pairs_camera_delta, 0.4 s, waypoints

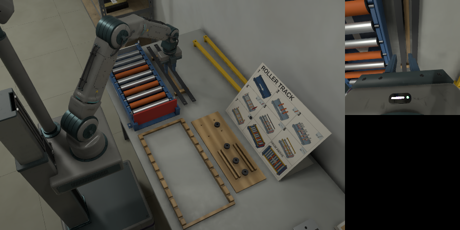R -12 -231 1527, 1 62 79, 90 -34 26, 31. Base. Camera 1967, 0 -61 -79

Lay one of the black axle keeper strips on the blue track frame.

position x=-25 y=-15 z=+64 rotation rx=+0.4 ry=-0.4 rz=+0.3 | base forward=+0 left=+0 turn_left=+0.0
